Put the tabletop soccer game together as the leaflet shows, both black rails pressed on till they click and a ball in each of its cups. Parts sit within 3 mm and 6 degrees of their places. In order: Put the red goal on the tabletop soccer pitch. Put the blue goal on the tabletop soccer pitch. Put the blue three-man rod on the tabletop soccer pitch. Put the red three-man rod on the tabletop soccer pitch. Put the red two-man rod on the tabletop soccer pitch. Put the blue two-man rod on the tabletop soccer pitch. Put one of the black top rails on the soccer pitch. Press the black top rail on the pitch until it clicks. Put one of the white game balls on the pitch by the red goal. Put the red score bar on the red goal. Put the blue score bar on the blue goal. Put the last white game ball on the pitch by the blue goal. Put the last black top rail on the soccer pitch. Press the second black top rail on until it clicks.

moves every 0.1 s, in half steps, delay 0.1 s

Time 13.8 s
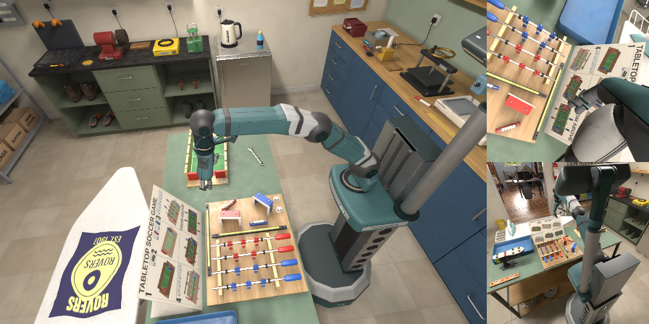C548 R465668395500581559490559420096t515488623i521606624m504606625e550626404

R516572501506438474500
R516572501505438472500
R515570504502438472500
R515572504500440471500
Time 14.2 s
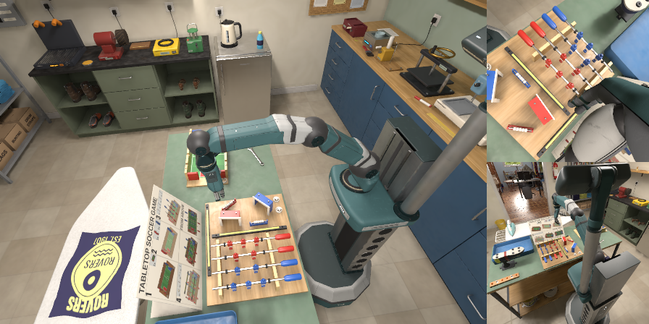C548 R467681395491580559531559425096t515488623i521606624m504606625e547630403

R513570505495440472500
R515572504494440470500
R515572507490442468500
R513572505487442467500
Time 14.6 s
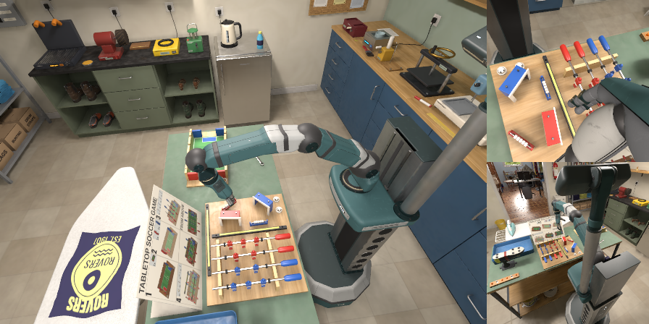C548 R470696396485585550570545445096t515488623i521606624m504606625e543636402

R512572507483444468500
R512572507480446467500
R513572508477446467500
R510572508475448466500
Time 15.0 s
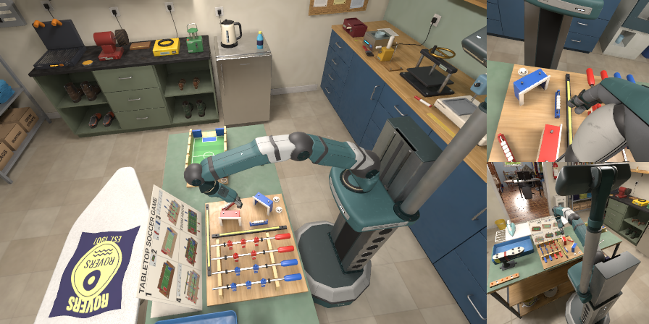C548 R473712396489594532594520474096t515488623i521606624m504606625e537645401

R509564506477456470500
R508554504479466476500
R504532502487480485500
R503512501
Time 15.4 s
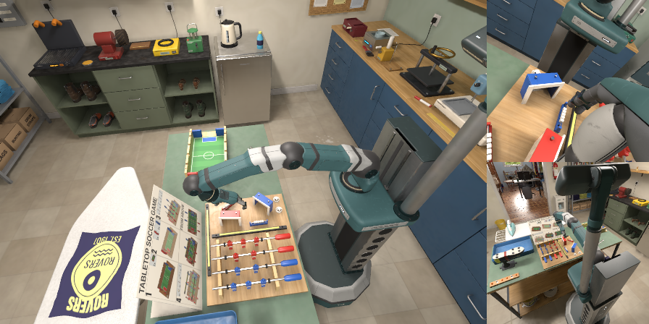C548 R475723397500599517600500497096t515488623i521606624m504606625e532655402

hold
hold
R497508499500500500500
R496518501
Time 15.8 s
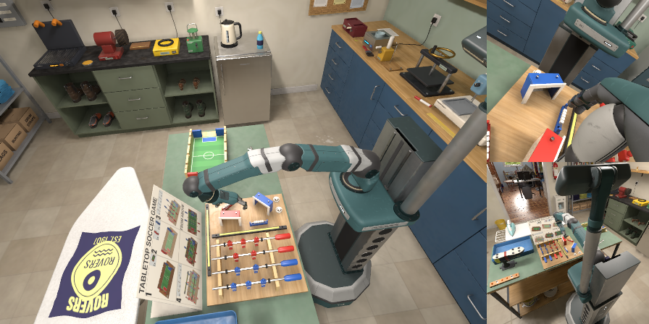C548 R475723397500599517600500497096t515488623i521606624m504606625e532656402

R494528502
R492530503
R494534502
R494536502
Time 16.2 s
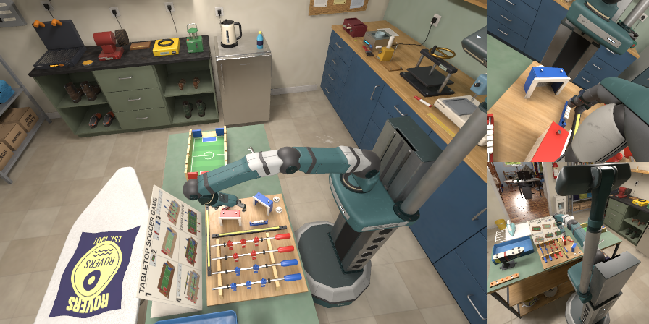C548 R473729397501599516600500497096t515488623i521606624m504606625e530661402

R498540501
R498540501
R500534500
R500524500
